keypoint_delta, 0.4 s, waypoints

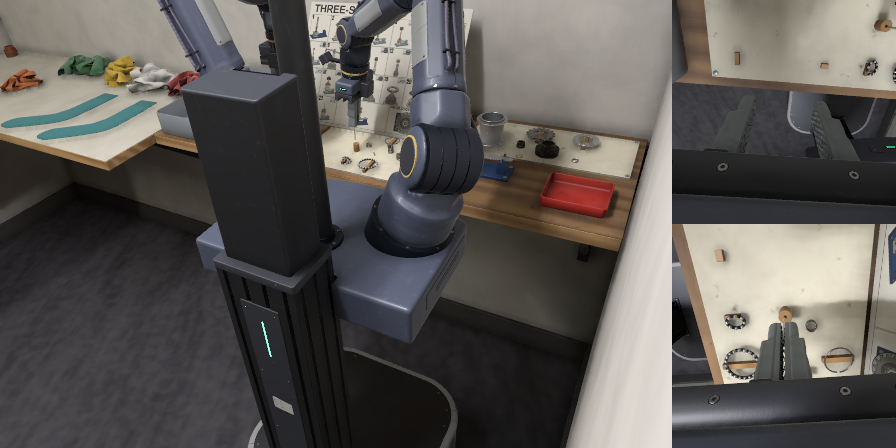R -8 569 1230, -9 99 5, 51 0 86, 2. L -160 484 1242, 0 100 0, 86 0 -51, 50. Base. Camera 1501, -5 58 81, 100 9 0

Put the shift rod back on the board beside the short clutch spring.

R500512499502501506498500498 B500500500
